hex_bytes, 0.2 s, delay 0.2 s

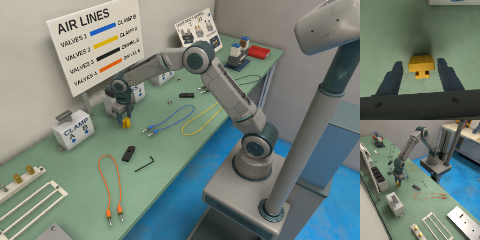R -266 761 869, -12 99 8, 51 -1 86, 53. Base. Camera 810, 0 66 75, 100 0 0

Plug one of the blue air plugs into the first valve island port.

76A8486D684F84861A7F1800800800
